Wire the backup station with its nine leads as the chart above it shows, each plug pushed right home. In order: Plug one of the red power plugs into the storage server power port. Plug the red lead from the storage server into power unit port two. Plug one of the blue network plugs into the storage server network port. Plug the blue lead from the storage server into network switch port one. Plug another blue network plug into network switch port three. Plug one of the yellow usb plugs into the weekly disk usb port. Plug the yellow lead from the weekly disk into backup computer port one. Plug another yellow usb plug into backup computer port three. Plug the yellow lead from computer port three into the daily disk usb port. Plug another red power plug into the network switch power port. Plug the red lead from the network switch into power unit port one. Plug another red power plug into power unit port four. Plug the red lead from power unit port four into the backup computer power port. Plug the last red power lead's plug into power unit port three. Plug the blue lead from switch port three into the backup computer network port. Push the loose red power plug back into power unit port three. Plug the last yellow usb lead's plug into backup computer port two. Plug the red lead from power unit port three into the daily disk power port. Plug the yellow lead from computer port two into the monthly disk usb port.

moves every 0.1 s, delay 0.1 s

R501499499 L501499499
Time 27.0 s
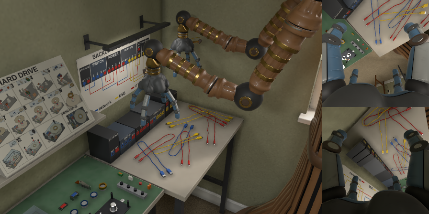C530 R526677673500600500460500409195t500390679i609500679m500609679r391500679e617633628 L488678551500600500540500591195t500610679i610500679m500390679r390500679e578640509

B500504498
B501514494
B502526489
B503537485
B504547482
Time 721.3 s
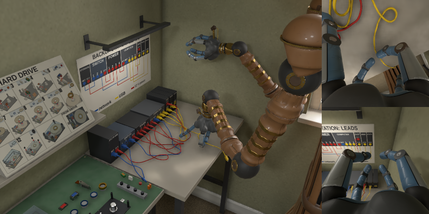C530 R539648677416514553546570554042t500469679i531500679m500531679r469500679e669706606 L553754591496600502544500590021t500521663i639500664m500480662r360500663e579707491

Lt500499500i508500493
Li505500496
Li505500496
L502496501501501500500t500502500m500498500r497500497
L503491506502503500500
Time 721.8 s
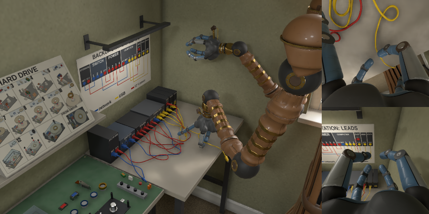C530 R539648677416514553546570554042t500469679i531500679m500531679r469500679e669706606 L554753591496600502544500590022t500521663i646500658m500479663r356500660e579707491

L505486512502508500500
L508481518502516500500
L509478522503525500500
L510477524503533501500e479489516
L510480523503539502500e477489515
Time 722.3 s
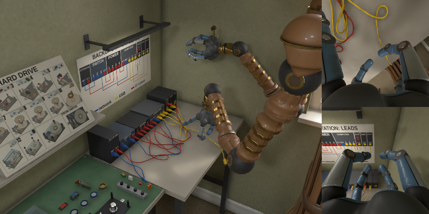C530 R539648677416514553546570554042t500469679i531500679m500531679r469500679e669706605 L557744601497600507570497571026t500523663i645500659m500477663r356500660e572703498

L508485520503542503500e480489513
L508491519503543503500e482490511
L508495519503543504500e482490510
L508499519503543505500e482490510
L508503519503542505500e483489509
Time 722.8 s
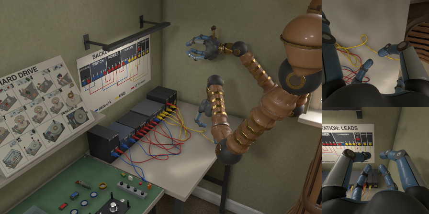C530 R539648677416514553546570554042t500469679i531500679m500531679r469500679e669706605 L562739614498599514600502496026t500523663i645500659m500477663r356500660e562698504

L508504518504539504500e484490508
L507504515504535504500
L505503511503527504500
L504502507502518503500
L502500504501510501500
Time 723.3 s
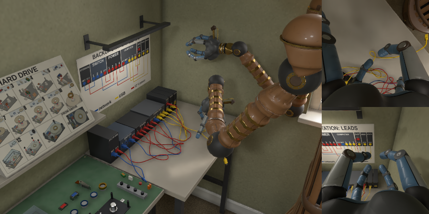C530 R539648677416514553546570554042t500469679i531500679m500531679r469500679e669706605 L566741623500598519576512436026t500523663i645500659m500477663r356500660e555693508

L501500501501504500500
hold
hold
hold
hold
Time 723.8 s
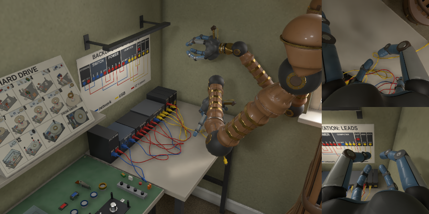C530 R539648677416514553546570554042t500469679i531500679m500531679r469500679e669706605 L566741624501598520572513432026t500523663i645500659m500477663r356500660e555693508

L500499498
L500499497
hold
L500499498
hold
